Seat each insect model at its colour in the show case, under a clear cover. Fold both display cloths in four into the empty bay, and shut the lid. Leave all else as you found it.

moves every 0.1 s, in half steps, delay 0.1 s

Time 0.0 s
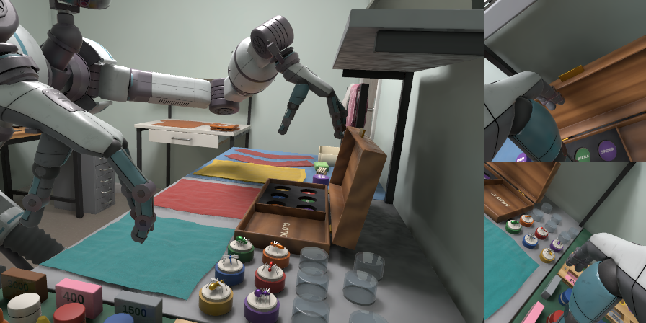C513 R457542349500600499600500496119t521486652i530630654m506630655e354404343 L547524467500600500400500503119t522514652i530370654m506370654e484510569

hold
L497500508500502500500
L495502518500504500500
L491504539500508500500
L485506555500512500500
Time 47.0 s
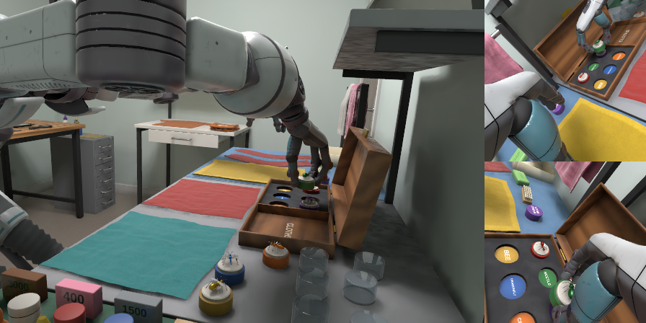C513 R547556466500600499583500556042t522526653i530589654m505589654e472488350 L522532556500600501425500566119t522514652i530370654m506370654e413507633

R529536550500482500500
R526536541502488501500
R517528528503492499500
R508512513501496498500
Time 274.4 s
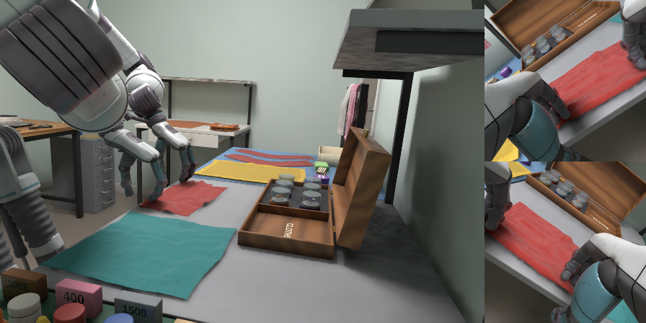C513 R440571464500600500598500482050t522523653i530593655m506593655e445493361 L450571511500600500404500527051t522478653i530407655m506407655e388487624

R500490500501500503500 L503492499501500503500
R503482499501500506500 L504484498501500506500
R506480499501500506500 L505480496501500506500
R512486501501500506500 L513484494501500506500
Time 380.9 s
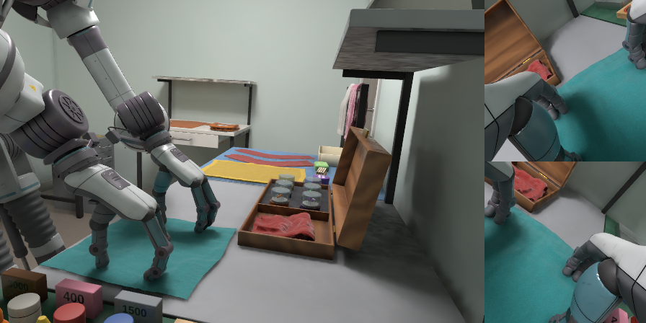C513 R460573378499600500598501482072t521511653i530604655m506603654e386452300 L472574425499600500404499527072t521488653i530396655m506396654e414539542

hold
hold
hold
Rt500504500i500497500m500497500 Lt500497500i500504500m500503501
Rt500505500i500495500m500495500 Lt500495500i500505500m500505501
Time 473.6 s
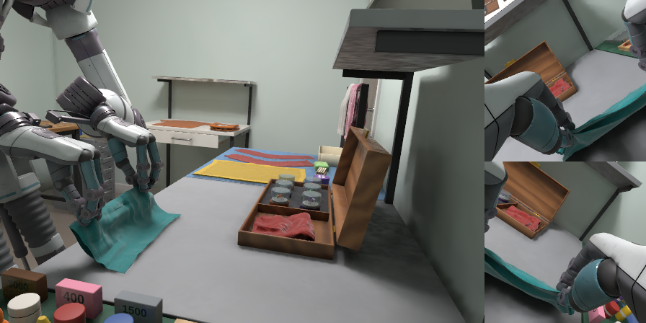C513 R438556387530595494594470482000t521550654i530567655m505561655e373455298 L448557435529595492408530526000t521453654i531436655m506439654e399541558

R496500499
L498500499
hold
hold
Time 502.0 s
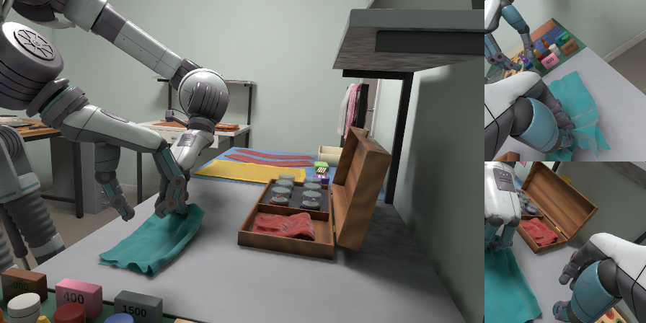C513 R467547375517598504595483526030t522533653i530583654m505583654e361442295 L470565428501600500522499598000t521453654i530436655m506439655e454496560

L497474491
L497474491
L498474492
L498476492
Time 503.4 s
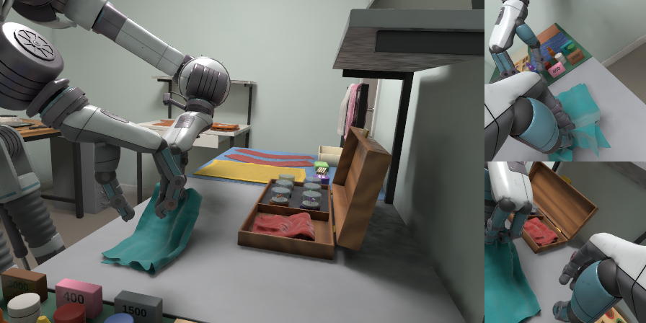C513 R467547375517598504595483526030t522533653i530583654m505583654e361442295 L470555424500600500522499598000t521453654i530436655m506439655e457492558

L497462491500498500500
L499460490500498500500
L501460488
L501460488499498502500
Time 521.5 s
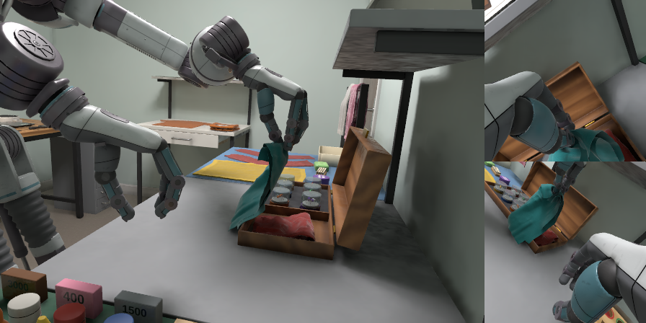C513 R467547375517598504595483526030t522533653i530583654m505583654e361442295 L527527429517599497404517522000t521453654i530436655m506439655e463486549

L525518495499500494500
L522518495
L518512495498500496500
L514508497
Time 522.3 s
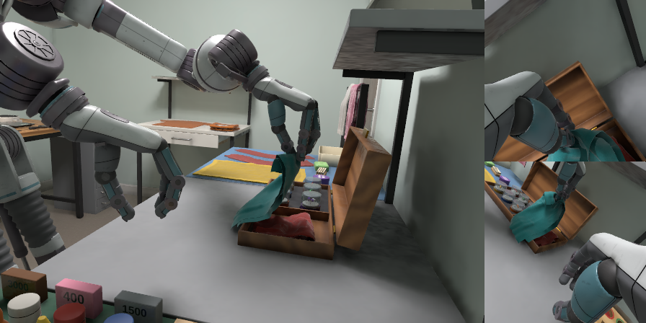C513 R467547375517598504595483526030t522533653i530583654m505583654e361442295 L533532428520598496405521522000t521453654i530436655m506439655e462488546

hold
hold
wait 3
L503500499499500497500
L508502498
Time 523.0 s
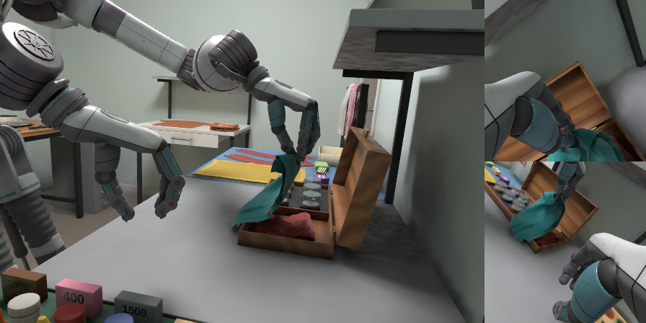C513 R467547375517598504595483526030t522533653i530583654m505583654e361442295 L533532428520598496405521522000t521453654i530436655m506439655e462488546

L514504497499500494500
L518506495499500494500e502498497
L521508494498500492500
L523506494498500492500
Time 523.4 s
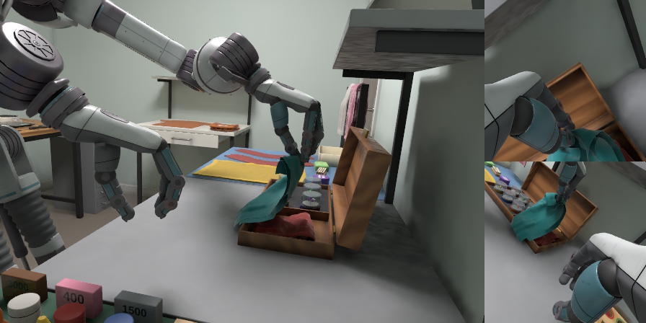C513 R467547375517598504595483526030t522533653i530583654m505583654e361442295 L536533427523597495405524521000t521453654i530436655m506439655e462489546

L522508495498500492500
L522508495497500491500
L521510494497500491500
L521512494498500489500
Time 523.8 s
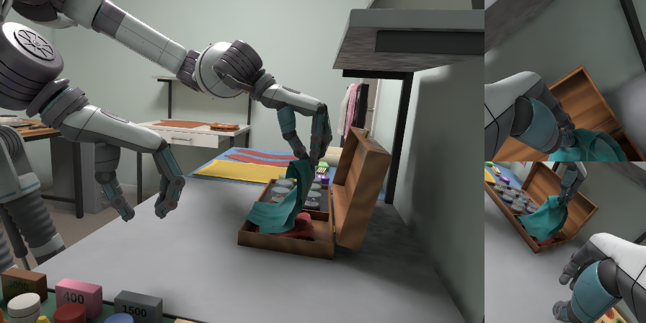C513 R467547375517598504595483526030t522533653i530583654m505583654e361442295 L541534426529596494407530521000t521453654i530436655m506439655e462490545

L521512494498500489500
L519514496498500489500
L519512496496500488500
L517512497498500489500e498508496
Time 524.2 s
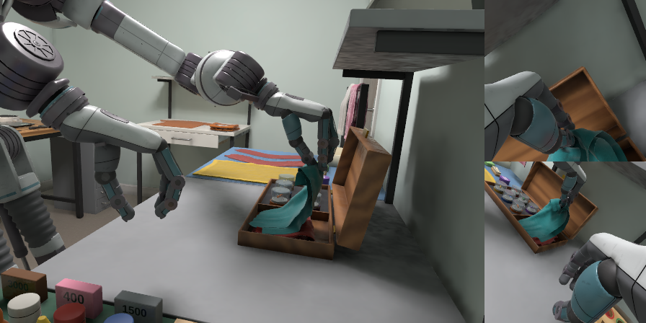C513 R467547375517598504595483526030t522533653i530583654m505583654e361442295 L545536425536593492409536521000t521453654i530436655m506439655e461492543

L512510496498500492500
L511506498499500494500
hold
L502502501498500499500
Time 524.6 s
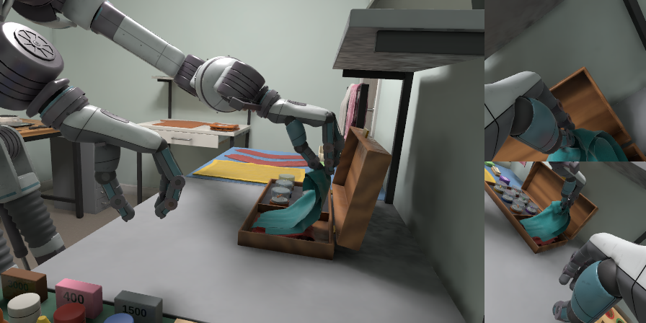C513 R467547375517598504595483526030t522533653i530583654m505583654e361442295 L548538424541591491412542520000t521453654i530436655m506439655e461494542

hold
hold
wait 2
L501504498
L503510499
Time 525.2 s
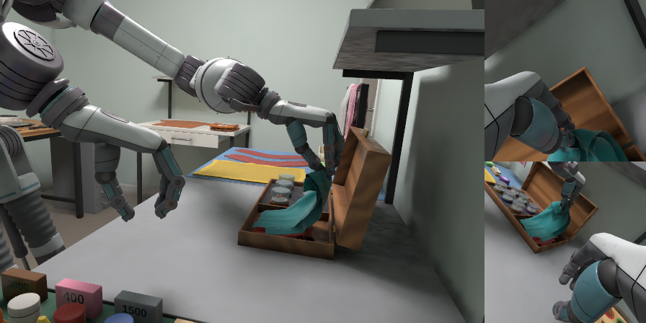C513 R467547375517598504595483526030t522533653i530583654m505583654e361442295 L549538424541591491412542520000t521453654i530436655m506439655e460494543

L504516498
L506520499
L506522499
L506524499
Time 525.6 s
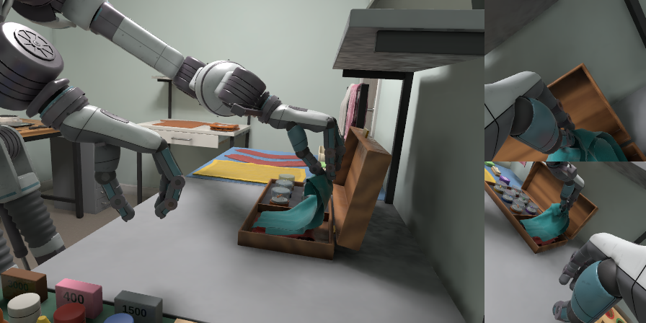C513 R467547375517598504595483526030t522533653i530583654m505583654e361442295 L549541424541591491412542520000t521453654i530436655m506439655e460495542

L504524498e497504493
L501524498502500501500
L496524502502500504500
L489524502500500507500
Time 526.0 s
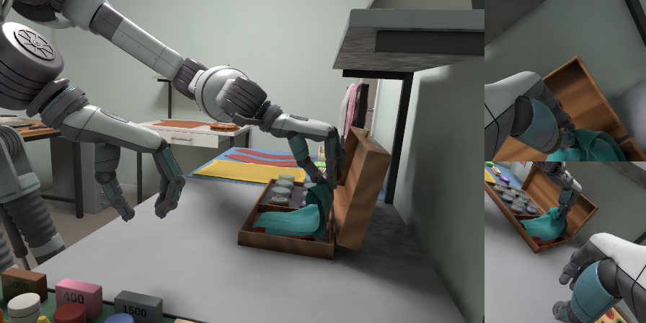C513 R467547375517598504595482526030t522533653i530583654m505583654e361442295 L550546424541591491412542520000t521453654i530436655m506439655e459496540

L485520504500500507500
L482514505501500506500
L479512506503500507500
L478510505503500507500
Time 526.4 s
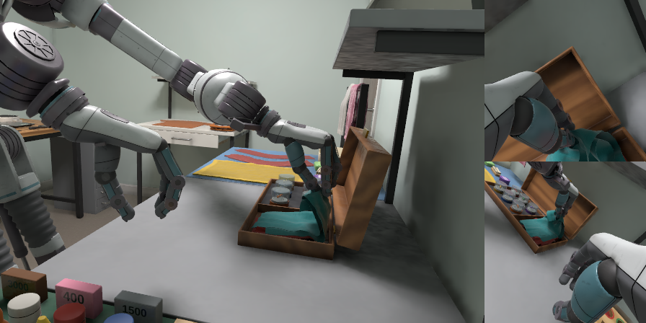C513 R467547375517598504595483526030t522533653i530583654m505583654e361442295 L547550425537592492410538521000t521453654i530436655m506439655e458498541

L479508506501500506500
L478510505501500506500e499500509
L477510506501500506500e499500509
L478508505501500506500e499500509
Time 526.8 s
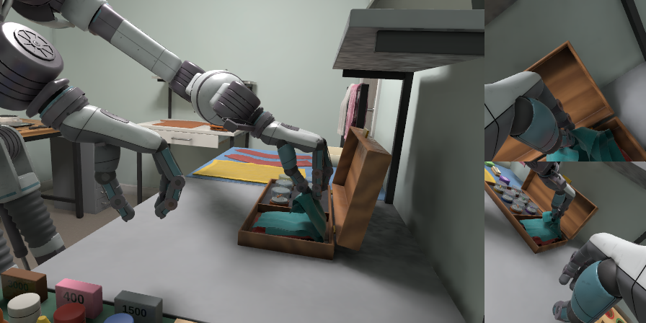C513 R467547375517598504595483526030t522533653i530583654m505583654e361442295 L543552426533594493408534521000t521453654i530436655m506439655e457499542

L477510506501500506500e496504509
L478510505501500506500e496504507
L479512506e496504507
L479514506502500504500
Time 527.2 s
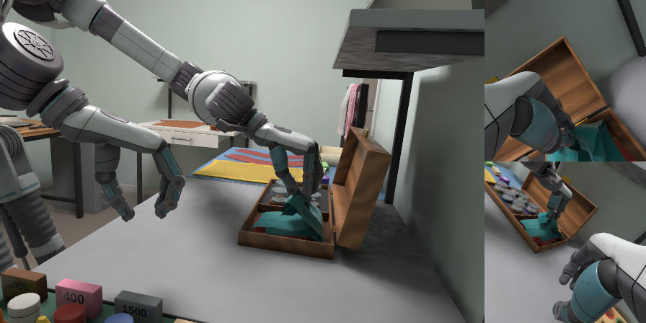C513 R467547375517598504595483526030t522533653i530583654m505583654e361442295 L538554427530595493407531521000t521453654i530436655m506439655e457499544

L478518505501500506500
L479514503
L481512504501500503500
L482514505502500504500
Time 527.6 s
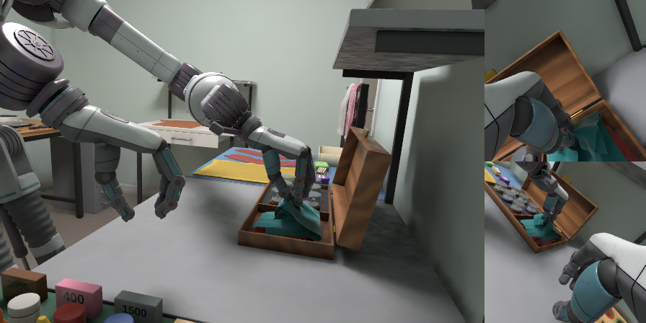C513 R467547375517598504595483526030t522533653i530583654m505583654e361442295 L534557428528596494406528521000t521453654i530436655m506439655e456500545

L486510503
L489506502501500503500
L494504501
hold
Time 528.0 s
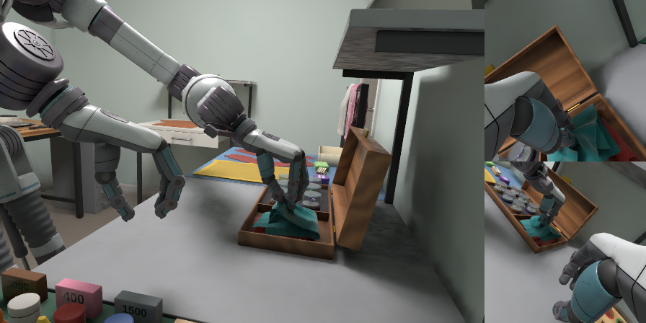C513 R467547375517598504595483526030t522533653i530583654m505583654e361442295 L531559428526596495406526522000t521453654i530436655m506439655e455501546

hold
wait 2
L497498501
L494494501
L493490503
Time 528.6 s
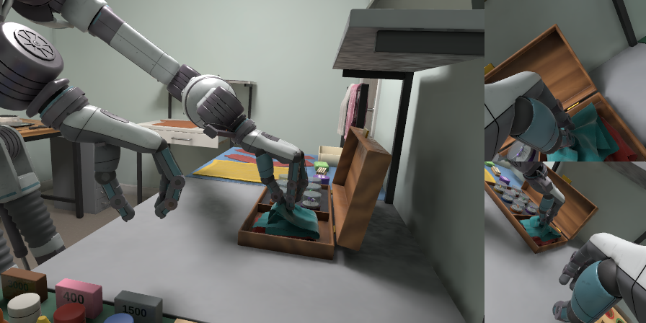C513 R467547375517598504595483526030t522533653i530583654m505583654e361442295 L530559428525597495406526522000t521453654i530436655m506439655e454502546

L492488502
L488492504
L483496503
L482502505e498500511
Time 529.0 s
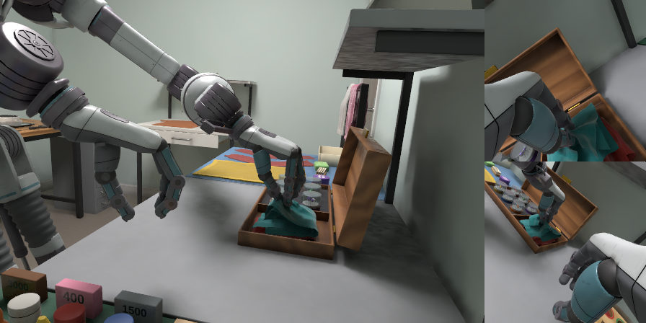C513 R467547375517598504595483526030t522533653i530583654m505583654e361442295 L528557429525597494406526522000t521453654i530436655m506439655e454501548

L483502503e497500508
L486508503e497502505
L492512502
L496518499501500503500
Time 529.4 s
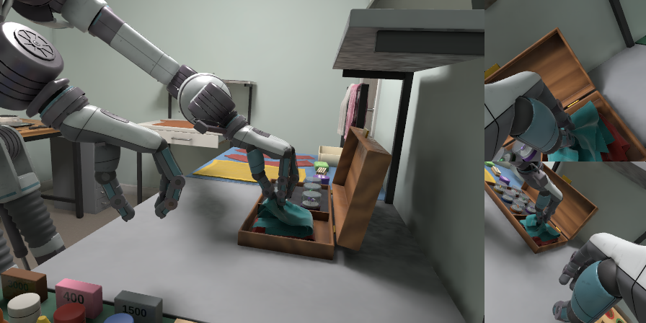C513 R467547375517598504595483526030t522533653i530583654m505583654e361442295 L525558430526597495406526521000t521453654i530436655m506439655e453502549

L500516500
L500512500
L500510500
hold
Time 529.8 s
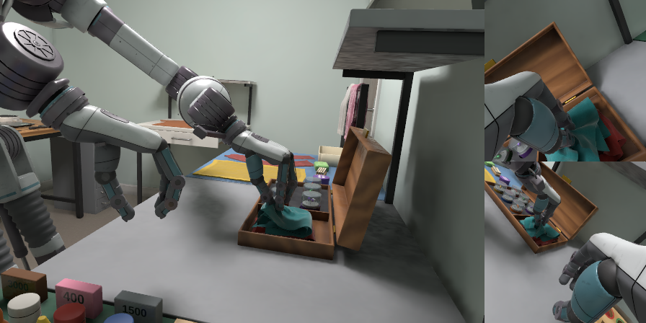C513 R467547375517598504595483526030t522533653i530583654m505583654e361442295 L525561430524597495406525522000t521453654i530436655m506439655e453503549

hold
hold
hold
L500500500501500503500t502483494i499512495
L500500500501500506500t501490496i499506498m500498499
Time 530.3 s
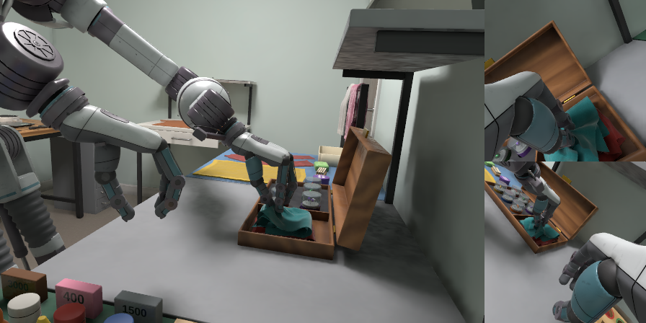C513 R467547375517598504595483526030t522533653i530583654m505583654e361442295 L525562430524597495406525522000t521453654i530436655m506439655e453503549

L502500501501500506500t501503498i499490501m500486500
L502500501501500506500t501511499i499482501m500479501
L500500500501500506500t501513499i500481500m500483500
Lt500510501
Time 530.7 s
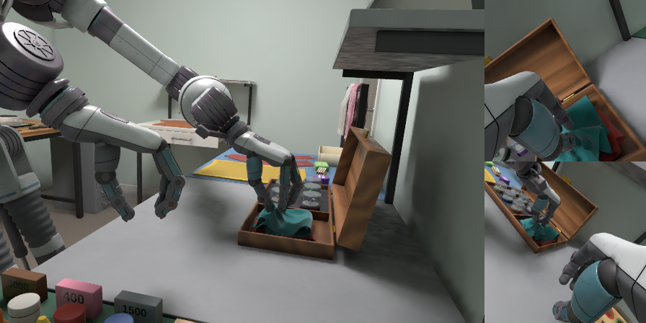C513 R467547375517598504595483526030t522533653i530583654m505583654e361442295 L525562430521598495405521522016t522460653i529426657m506423655e453503548

L500500500501500506500i500495499
Lt500501500i500499499
L503500499501500506500
L500502500501500506500
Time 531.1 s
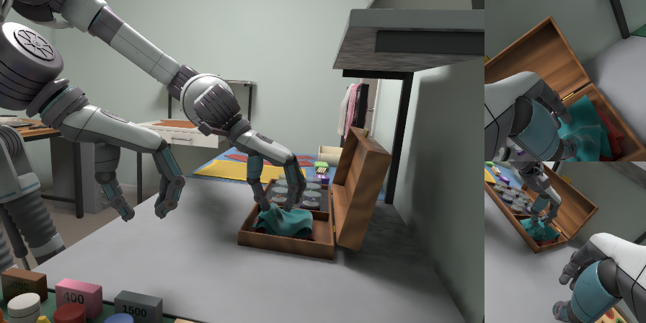C513 R467547375517598504595483526030t522533653i530583654m505583654e361442295 L525561430518598496404518522028t521467653i530418655m506418654e454502548

L503498499501500506500
L500498500502500504500
hold
L500500500
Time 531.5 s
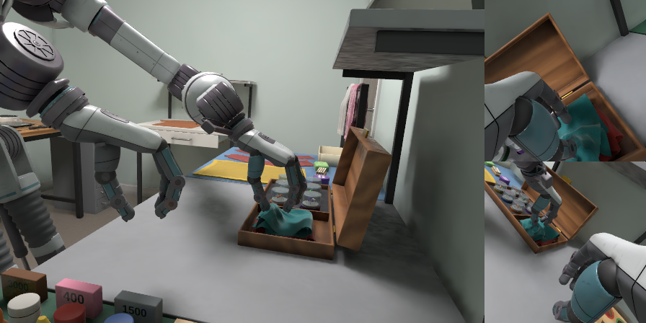C513 R467547375517598504595483526030t522533653i530583654m505583654e361442295 L525562430514599497404514522029t521467653i530418654m506418654e455501547

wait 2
L500496500499500502500
L500490500
L500482500501500503500e509484501
L498476499502500504500e513480499
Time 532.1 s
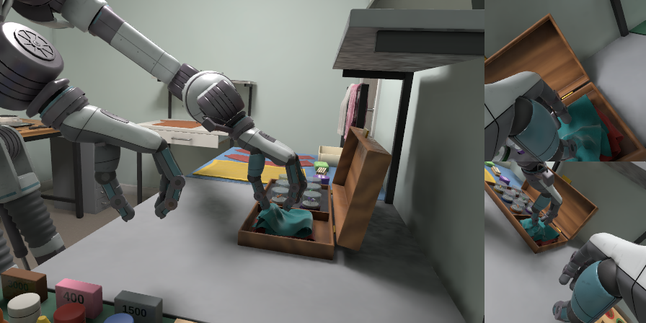C513 R467547375517598504595483526030t522533653i530583654m505583654e361442295 L525560430513599497403514522029t521467653i530418654m506418654e455501547

L500472500501500506500
L497474501500500507500
L499472502501500506500
L500472500502500504500
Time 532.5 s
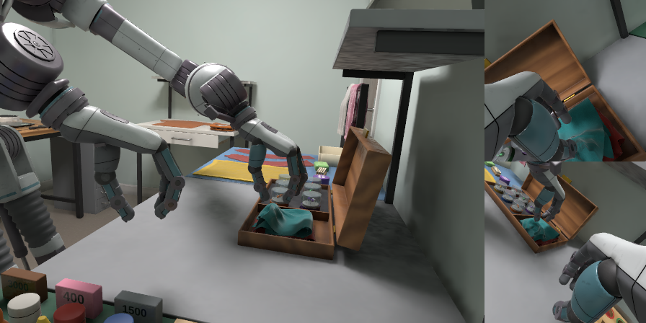C513 R467547375517598504595483526030t522533653i530583654m505583654e361442295 L524555430510599497403510522029t521467653i530418654m506418654e457497547

L500480500502500504500
L500486500
L500492500501500503500
hold
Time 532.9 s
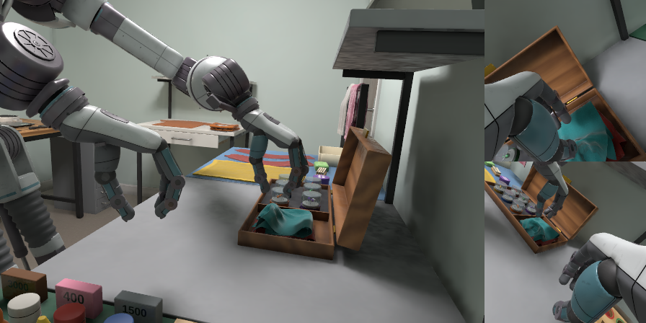C513 R467547375517598504595483526030t522533653i530583654m505583654e361442295 L524551430508600499403508522029t521467653i530418654m506418654e458495547

L500500500
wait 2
L500504500
L503508499
L506516499501500503500
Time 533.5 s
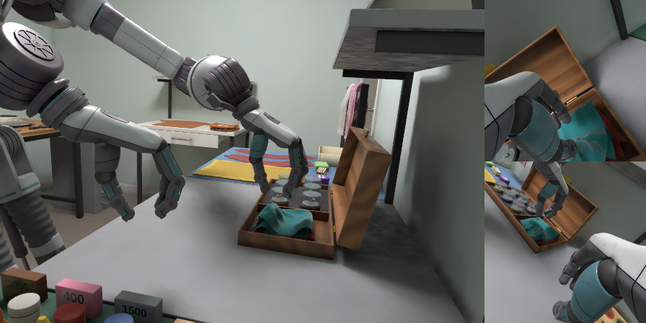C513 R467547375517598504595483526030t522533653i530583654m505583654e361442295 L524551430507600499403507522029t521467653i530418654m506418654e458495547

L507520500
L508524498501500506500e503500492
L507526497e504500491
L507524497502500504500
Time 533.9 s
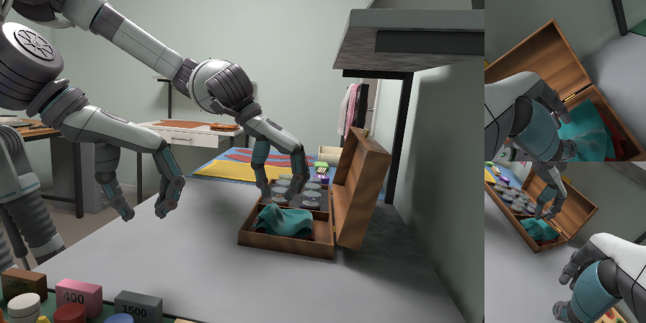C513 R467547375517598504595483526030t522533653i530583654m505583654e361442295 L525555430505600499403505522029t521467653i530418654m506418654e458496545

L506526499502500504500
L508524498499500504500
L507526500499500504500
L504528501
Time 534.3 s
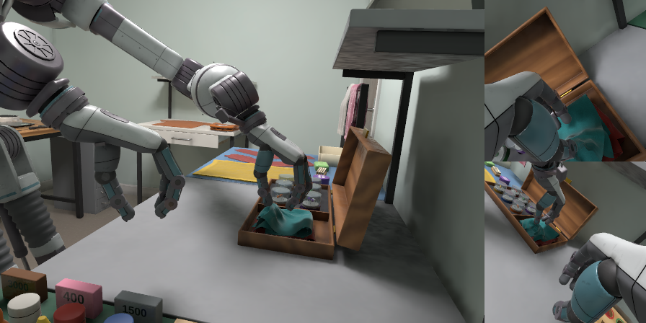C513 R467547375517598504595483526030t522533653i530583654m505583654e361442295 L526560429502600500402502522029t521467653i530418654m506418654e458497543

L503528499501500503500
L501526498
L503524499
L500524500500500500500
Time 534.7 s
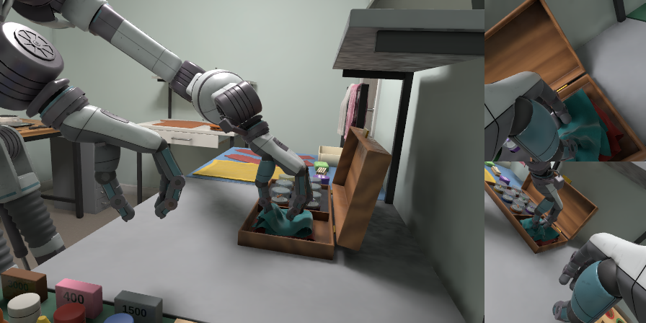C513 R467547375517598504595483526030t522533653i530583654m505583654e361442295 L527566429500600500402499522029t521467653i530418654m506418654e458499542

L500524500
L500520500502500501500
L500514500
L500506500e503496499
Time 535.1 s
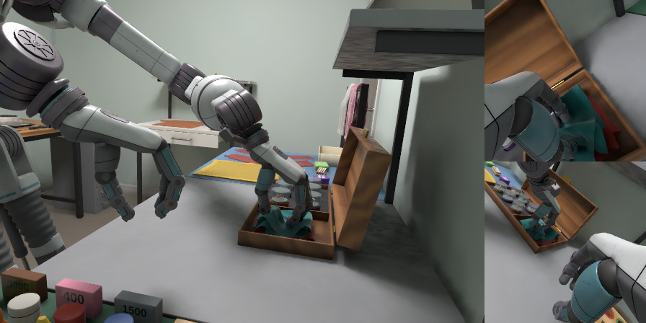C513 R467547375517598504595483526030t522533653i530583654m505583654e361442295 L527570429499600501402499522029t521467653i530418654m506418654e456501541

hold
hold
hold
hold
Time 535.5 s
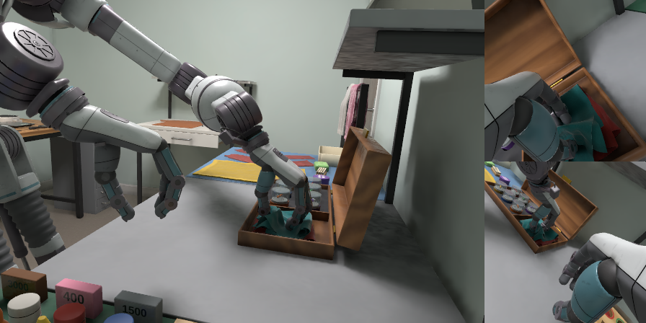C513 R467547375517598504595483526030t522533653i530583654m505583654e361442295 L527571429499600501402499522028t521467653i530418654m506418655e457500540

hold
Lm500500501
hold
L500502500
L500504500
Lm500499500
L500504500498500499500
hold
L500504500
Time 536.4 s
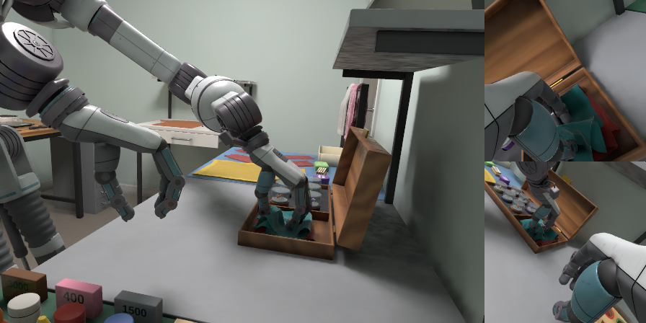C513 R467547375517598504595483526030t522533653i530583654m505583654e361442295 L527571429499600501402499522028t521467653i530418654m506418654e457500541

L500504500
Li500499501
Lm500498501
Lt500499501
Li500496500m500498500
Lm500496500
Li500494501m500495500
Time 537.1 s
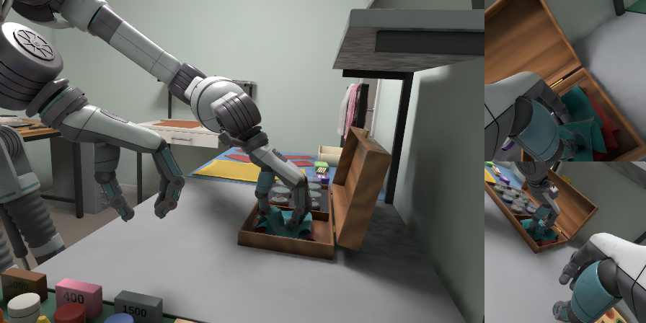C513 R467547375517598504595483526030t522533653i530583654m505583654e361442295 L527571429500600500402500522028t521466654i530418655m506418654e456501541

Li500493501m500495501
Lm500494501
Li500494501m500494501
Li500494501
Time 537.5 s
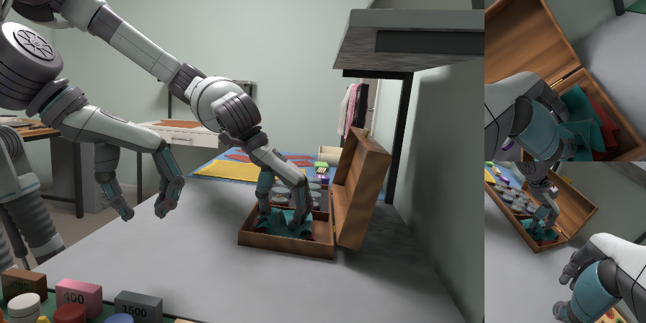C513 R467547375517598504595483526030t522533653i530583654m505583654e361442295 L527571429500600500402500522033t521466654i530413655m506413654e456501541

Li500494500m500495500
Lm500495500
Li500495500m500494501
Li500493501m500494501
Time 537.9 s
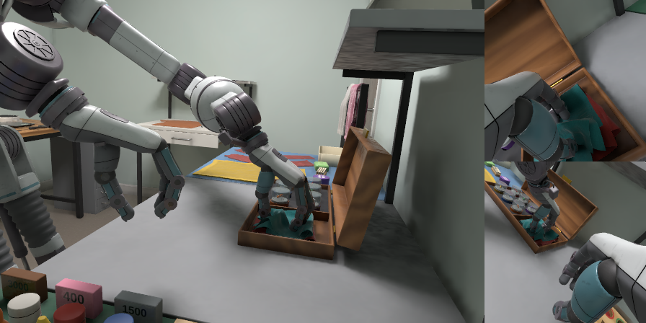C513 R467547375517598504595483526030t522533653i530583654m505583654e361442295 L527571429500600500402500522038t521466654i530408655m506407654e456501541

Li500493500m500494500
Lm500494500
Li500495500m500494501
Li500494500m500493501
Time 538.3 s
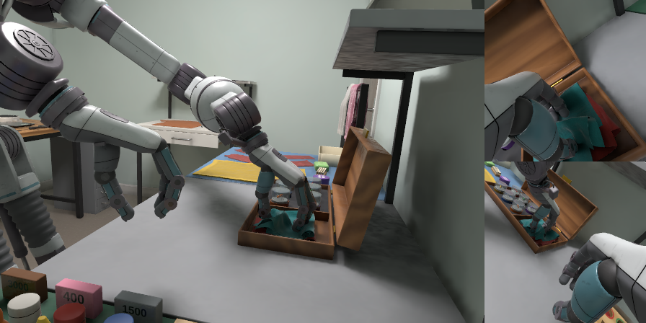C513 R467547375517598504595483526030t522533653i530583654m505583654e361442295 L527571429500600500402500522043t521466654i529402655m506402654e456501541

Li500494500
Li500495500m500494500
Li500495499m500494500
Li500495499m500494500
